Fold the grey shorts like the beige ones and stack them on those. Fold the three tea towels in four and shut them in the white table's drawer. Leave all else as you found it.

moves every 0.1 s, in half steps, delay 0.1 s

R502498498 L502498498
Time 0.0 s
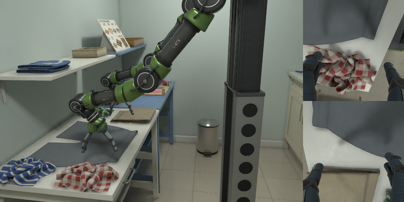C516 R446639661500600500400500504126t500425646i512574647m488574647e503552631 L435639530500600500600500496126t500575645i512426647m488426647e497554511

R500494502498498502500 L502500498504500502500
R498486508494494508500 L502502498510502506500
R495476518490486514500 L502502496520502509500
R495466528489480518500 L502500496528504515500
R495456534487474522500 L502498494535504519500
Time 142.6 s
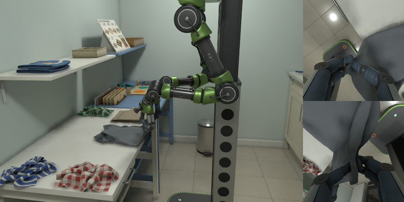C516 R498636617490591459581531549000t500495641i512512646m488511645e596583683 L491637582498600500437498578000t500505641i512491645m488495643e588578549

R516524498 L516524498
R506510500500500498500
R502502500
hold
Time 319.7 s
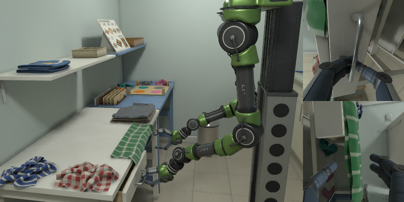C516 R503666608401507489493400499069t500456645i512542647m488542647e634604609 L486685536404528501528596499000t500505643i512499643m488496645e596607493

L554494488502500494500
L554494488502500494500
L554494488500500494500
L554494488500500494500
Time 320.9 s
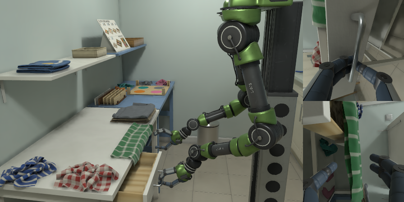C516 R503666608401507489493400499069t500456645i512542647m488542647e634604609 L508685531407538501538593499000t500505643i512500643m488496644e607602478

L538494491
L526494493500500496500
hold
hold
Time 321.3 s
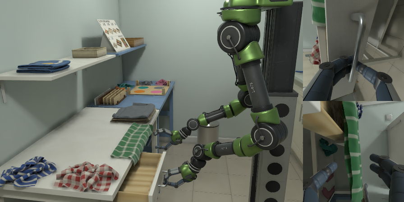C516 R503666608401507489493400499069t500456645i512542647m488542647e634604609 L512685530408540502540592499000t500505643i512500643m488496644e607601476

hold
L510492496
L514492496
L518492493500500498500
L522492493
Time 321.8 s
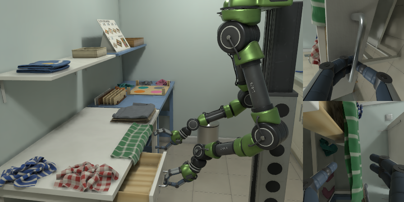C516 R503666608401508489493400499069t500456645i512542647m488542647e633604609 L513685530409540502540591499000t500505643i512500643m488496644e607601475

L524492493
L524492493500500496500t500479488m500514493
L524492493
L524492493500500496500
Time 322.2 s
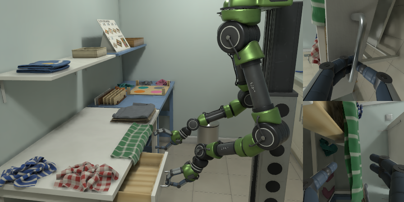C516 R503666608401507489493400499069t500456645i512542647m488542647e634604609 L515685530409542502542591499000t500505644i512500643m488496644e607600473

L524494493t500478487
L524494493500498496500
L524492493
L524492491500500496500m500514492
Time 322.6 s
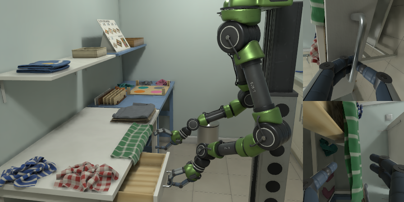C516 R503666608401507489493400499069t500456645i512542647m488542647e634604609 L518685529410543501543590499000t500505644i512500643m488496645e607600471

L522492491
L522492493500500496500
L524492493
L524492491
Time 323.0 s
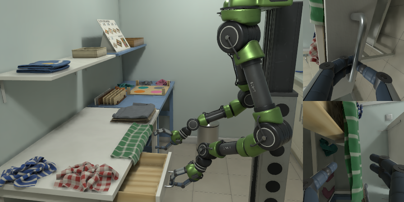C516 R503666609401507489493400499069t500456645i512542647m488542647e634604609 L520685529411545501545589499000t500505644i512500643m488497645e607599469

L524492491502500496500
L524492491
L524492491500500496500
L524492491
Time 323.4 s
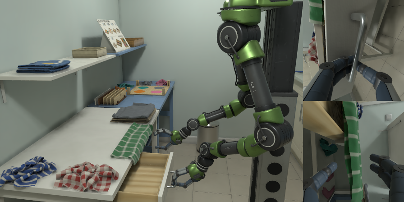C516 R503666609401507489493400499069t500456645i512542647m488542647e634604609 L523685528411546502546589499000t500505644i512500643m488497645e607598467

L522492491500500496500
L524492491
L524492491500498496500
L524492491
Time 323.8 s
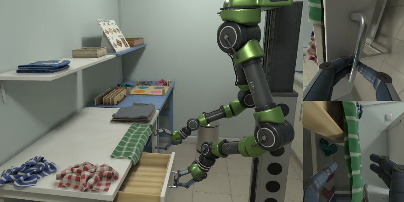C516 R503666608401508489493400499069t500456645i512542647m488542647e634604609 L525685528412548502548588499000t500505644i512500643m488497644e606597465

L524492491500500496500
L524492491500500496500
L524492491
L524492491500500496500
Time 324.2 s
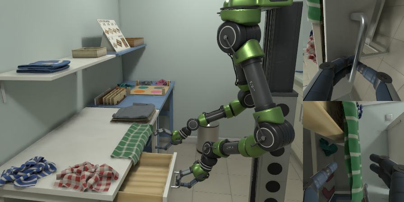C516 R503666608401507489493400499069t500456645i512542647m488542647e633604609 L528685527413549502549587499000t500505644i512500643m488497644e605597463

L524490491
L522490491500500496500
L522492491
L524492491500498496500
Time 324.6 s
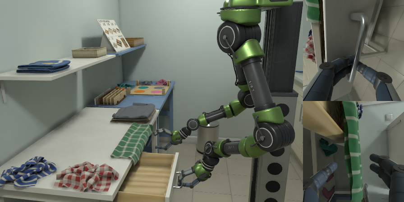C516 R503666608401508489493400499069t500456645i512542647m488542647e633604609 L530685527414551502551586499000t500506644i512500643m488497644e604596461

L524490491
L524490491500500496500
L522490491500500496500
L524490491
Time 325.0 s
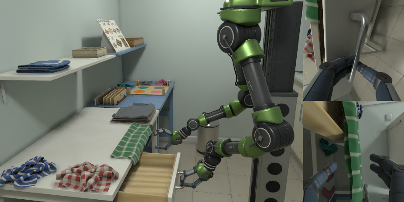C516 R503666608401507489493400499069t500456645i512542647m488542647e633604609 L532685526415552501552585499000t500506644i512500643m488497644e602595458

L524490491
L524490491500500496500
L522490491
L524490491500500496500
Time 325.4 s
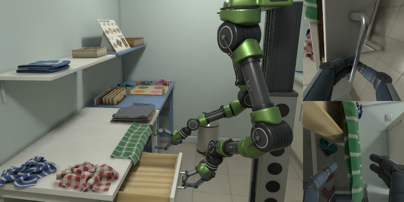C516 R503666608401508489493400499069t500456645i512542647m488542647e634604609 L535685526415553502553585499000t500506644i512500643m488497644e600595456

L524490491500498496500
L524490491
L522490491500500496500
L522490491500500496500
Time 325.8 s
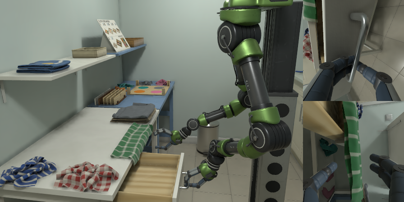C516 R503666608401507489493400499069t500456645i512542647m488542647e634604609 L537685525416555501555584499000t500506644i512500643m488497644e597594454

L522490489
L524490489500500496500
L524490491
L524490491500500496500
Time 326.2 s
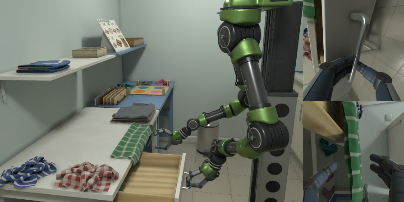C516 R503666608401507489493400499069t500456645i512542647m488542647e634604609 L540685525417556502556583499000t500506644i512500643m488497644e594593452

L522490491
L522490489500498496500
L522490489
L524490489498498496500
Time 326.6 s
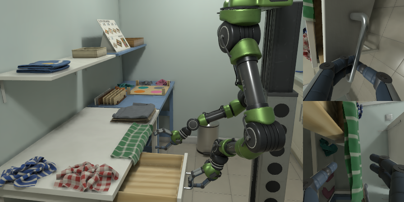C516 R503666608401508489493400499069t500456645i512542647m488542647e633604609 L542685524418557502557582499000t500506644i512500643m488497644e590593451

L524490489498500496500
L522490489500500496500
L522490489500500496500
L522488489500500496500
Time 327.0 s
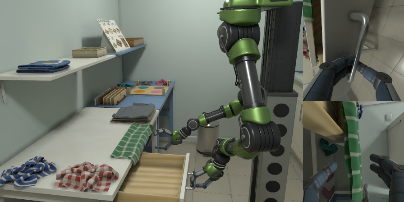C516 R503666608401508489493400499069t500456645i512542647m488542647e634604609 L545685524419559501559581499000t500506644i512500643m488497644e586592450

L524488489
L522488489500500496500
L522490489500498496500
L522490489500498496500
